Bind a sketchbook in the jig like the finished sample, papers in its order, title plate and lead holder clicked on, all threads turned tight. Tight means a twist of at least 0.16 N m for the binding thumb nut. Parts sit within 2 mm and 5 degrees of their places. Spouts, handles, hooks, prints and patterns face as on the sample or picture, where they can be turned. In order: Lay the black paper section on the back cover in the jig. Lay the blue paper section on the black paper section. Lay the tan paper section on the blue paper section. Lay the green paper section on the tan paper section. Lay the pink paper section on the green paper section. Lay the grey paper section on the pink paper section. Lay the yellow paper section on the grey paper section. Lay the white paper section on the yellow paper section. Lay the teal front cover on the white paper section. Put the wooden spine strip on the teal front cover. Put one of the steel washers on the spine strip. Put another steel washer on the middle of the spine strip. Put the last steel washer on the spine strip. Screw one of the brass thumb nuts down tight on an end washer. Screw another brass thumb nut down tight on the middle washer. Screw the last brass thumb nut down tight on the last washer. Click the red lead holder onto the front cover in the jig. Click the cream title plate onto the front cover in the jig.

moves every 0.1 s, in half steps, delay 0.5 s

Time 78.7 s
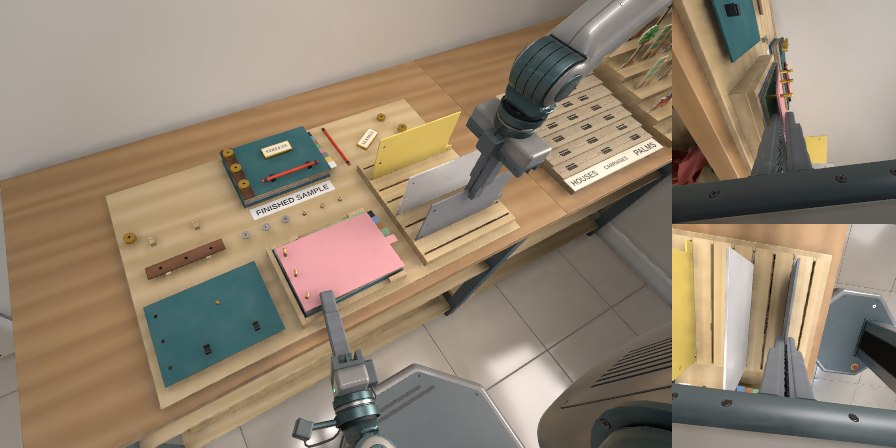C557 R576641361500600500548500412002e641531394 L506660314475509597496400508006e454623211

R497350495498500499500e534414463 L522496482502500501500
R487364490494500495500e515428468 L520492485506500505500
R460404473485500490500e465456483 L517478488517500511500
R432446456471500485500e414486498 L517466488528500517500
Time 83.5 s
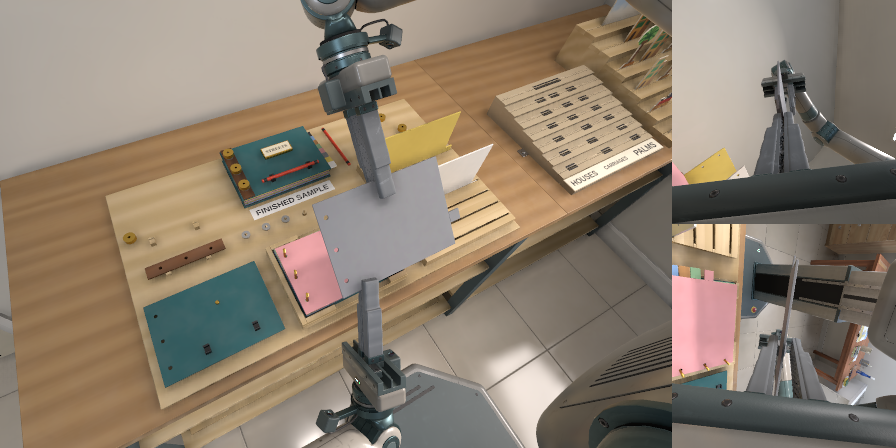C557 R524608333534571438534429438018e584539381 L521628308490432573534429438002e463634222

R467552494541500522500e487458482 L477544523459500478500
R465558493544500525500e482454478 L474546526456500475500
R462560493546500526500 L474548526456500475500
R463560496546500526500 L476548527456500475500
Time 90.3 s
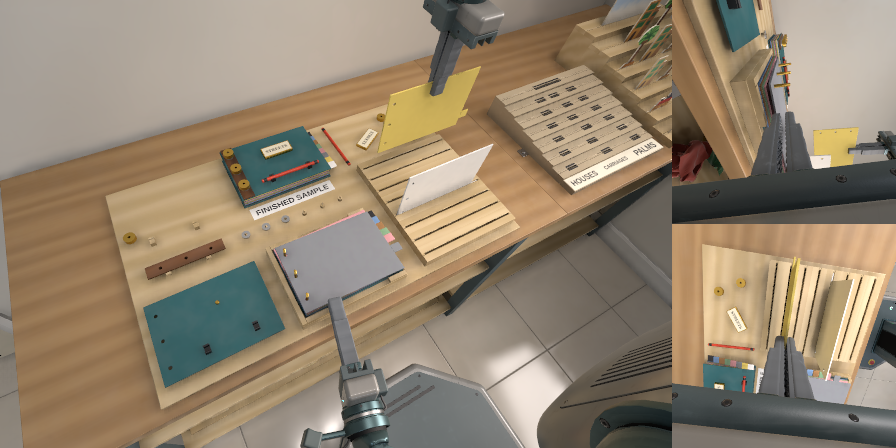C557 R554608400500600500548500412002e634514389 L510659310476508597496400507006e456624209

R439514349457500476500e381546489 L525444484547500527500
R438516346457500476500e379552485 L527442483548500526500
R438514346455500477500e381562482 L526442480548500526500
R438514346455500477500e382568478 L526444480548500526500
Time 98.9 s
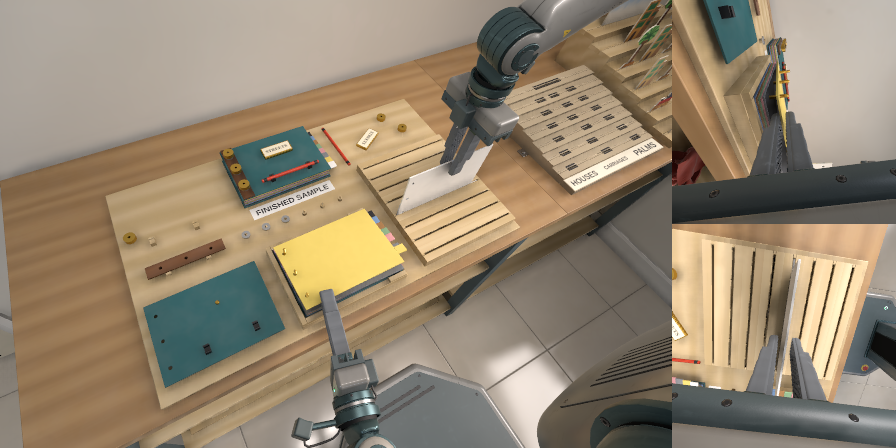C557 R567642377500600500548500412018e639533395 L506658314476509597496400508006e453622210

hold
hold
hold
hold
hold
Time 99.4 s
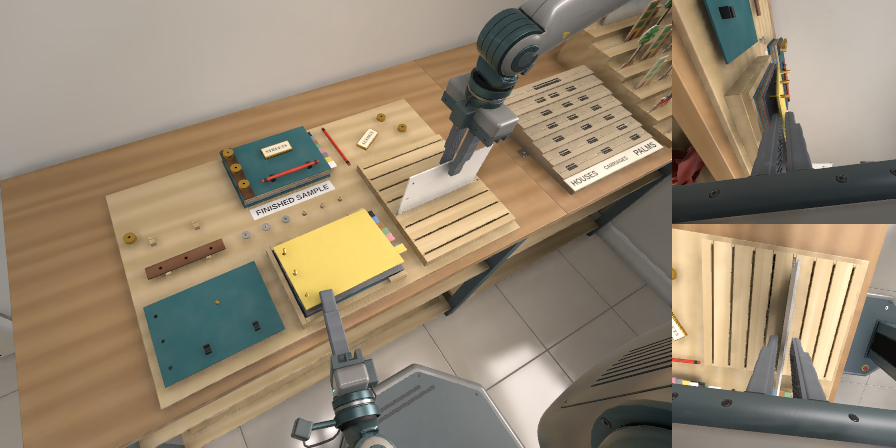C557 R567642377500600500548500412017e640534395 L506658314476509597496400509006e453622210

R501476498 L505500497
R501448498 L508500493
R501408498 L514500488
R501376498e528426481 L518498484
R502356497e530414475 L521498481
R501346496e528412471 L522496479502500501500
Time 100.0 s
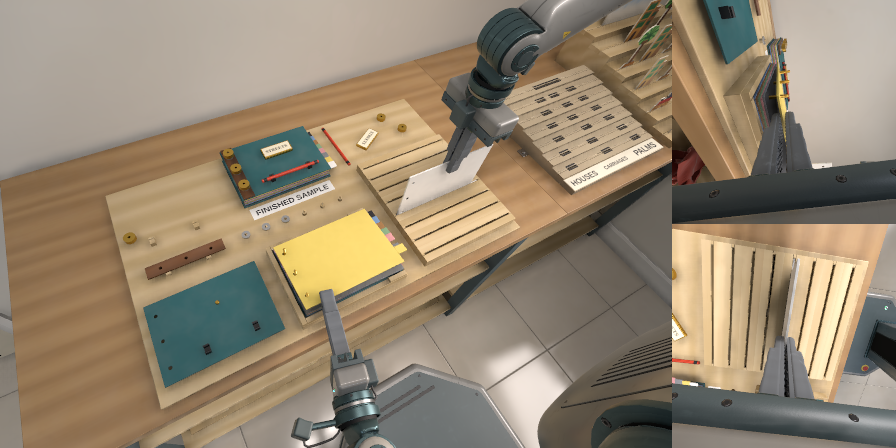C557 R567642377500600500548500412002e640533395 L506658314476509597496400509006e453622210

R499350492498500499500e522420472 L521494481503500502500
R491362485495500496500e506432474 L520488485509500505500
R469402462485500490500e461456484 L518478487520500511500
R444446435472498483500e414484495 L519464489530500516514e517520508
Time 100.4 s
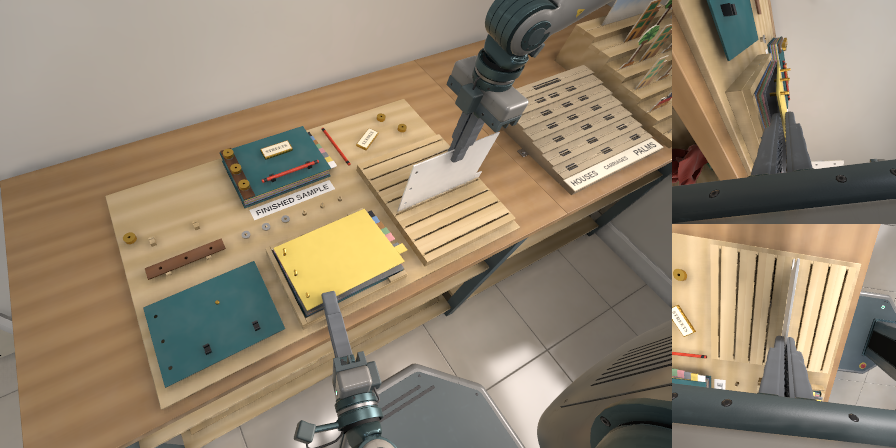C557 R567629377499600500548500412002e644524392 L508658312476509597496400509006e455623209

R422484412462498477500e372512503 L520454488539500521500e520524511
R407506398456500475500e353536505 L521448486544502525500e522526515
R402514391453500475500e345552502 L522448485546502526500e523526516
R401516390453500475500 L525446482547502527500e522526517
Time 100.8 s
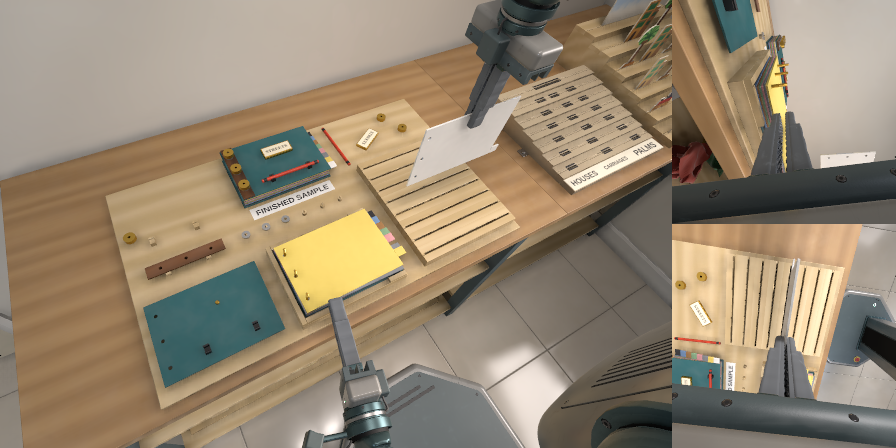C557 R566606376500600499547499412002e646513388 L511657310475507597497400506006e457625208

R402516389453500475500 L528444481547502527500e523526523
R402516389453500475500 L528444481548500526500e520524526
R401516390453500475500 L528446481548500526500
R403514394455500477500 L528448481548500526500
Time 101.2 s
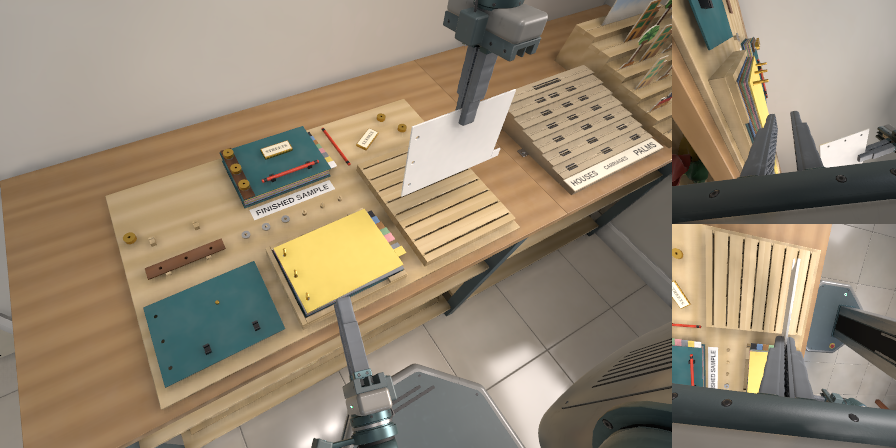C557 R555603364512597480546477415002e625516389 L513651308476485596508401487020e460629210

R417512408461500479500 L528450481546502526500
R436508426470500484500 L525452482543502524500
R462504454480500489500 L520458491532500518500
L513464503520500511500
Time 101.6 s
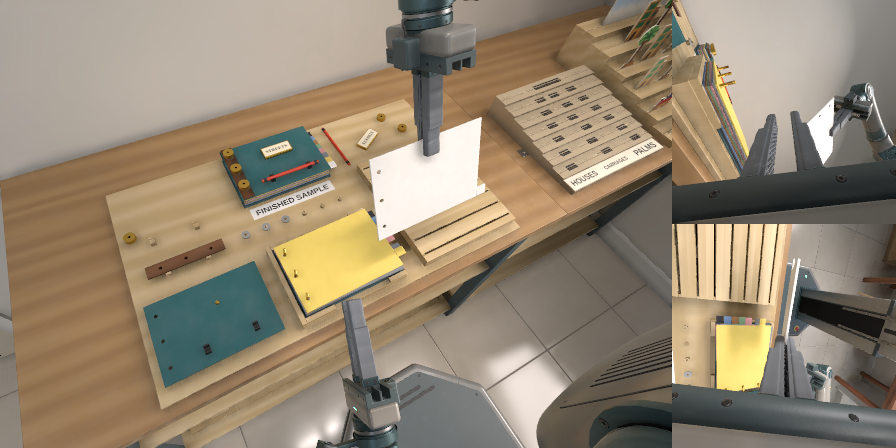C557 R539606348524587457542450424002e602527387 L517643305481459589521410463020e463633213

R496498489 L507462521
R501498496499502502500 L501458534505500504500
L498464534
L498474524
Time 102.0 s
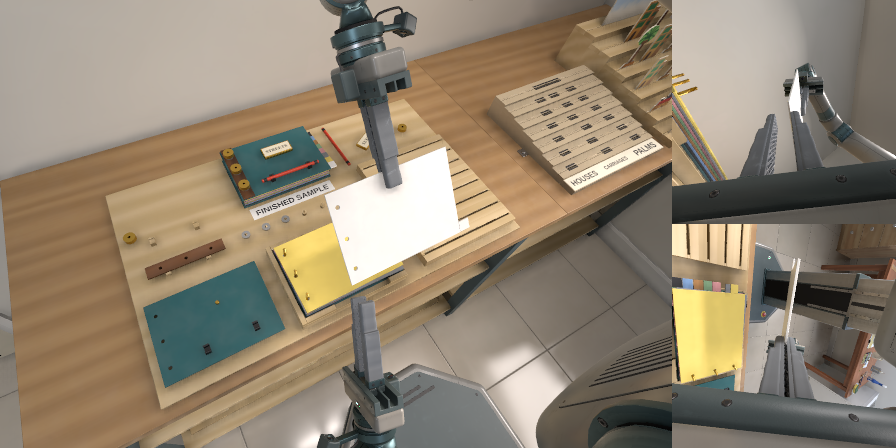C557 R526608334533573440535432436002e585539382 L520636303488437577531424442020e465635217

R503498500500500500500
hold
L502496501
hold
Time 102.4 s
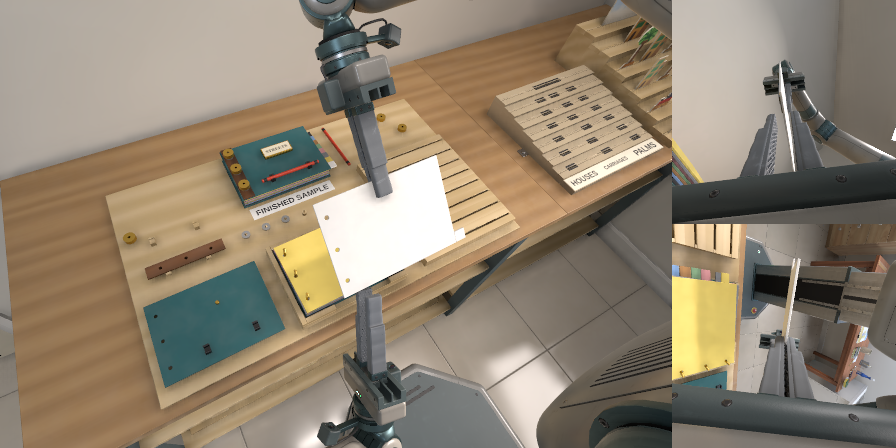C557 R524608332534571438534429438002e584540381 L521630306490432572534429438020e464635220

L503498500500500500480
L503498500
hold
hold
